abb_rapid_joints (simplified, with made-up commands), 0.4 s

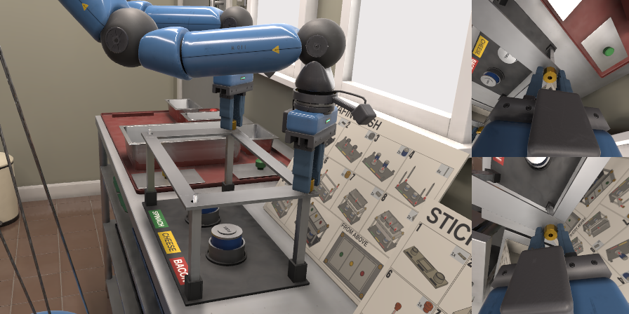R joints 37 40 59 0 -99 -165, 546 -560 194, 0 1 -100, 78 63 0, 29. L joints -40 47 45 0 -93 166, 546 -180 195, 0 0 -100, 82 58 0, 30. Torso joints 816. Base. Camera 169 -1236 490, 33 89 -32, 94 -33 4
T_ROB_R: MoveAbsJ [36.6,39.9,59.2,0.2,-99.2,-165.5], v10, fine, tool0;
T_ROB_R: g_MoveTo 29.4;
T_ROB_L: MoveAbsJ [-40.3,47.5,45.0,0.0,-92.5,165.7], v10, fine, tool0;
T_ROB_L: g_MoveTo 30.3;
Set_torso [815.6];
Set_base [0.0,0.0,0.0];

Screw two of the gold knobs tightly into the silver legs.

T_ROB_R: MoveAbsJ [36.5,40.1,58.4,0.2,-98.7,-170.5], v10, fine, tool0;
T_ROB_R: g_MoveTo 14.4;
T_ROB_L: MoveAbsJ [-40.3,47.4,44.9,0.0,-92.4,170.7], v10, fine, tool0;
T_ROB_L: g_MoveTo 13.9;
Set_base [0.0,-0.1,0.0];
